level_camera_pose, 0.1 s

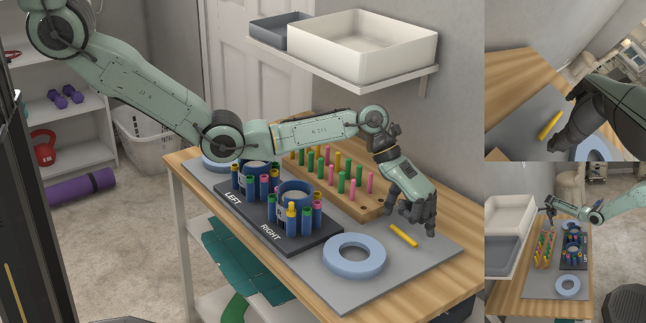R 371 783 1038, 0 100 0, 68 0 -73, 68, tips 20 -5 149, 20 111 152, 8 53 90, -14 48 80. Base. Camera 857, -2 51 86, 100 4 0
R593696510500600500568500427068t500500500i500500500m500500500r500500500 B500500500

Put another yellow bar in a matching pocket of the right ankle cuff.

R593696509500600500583500445058t500511500i500499498m500500499
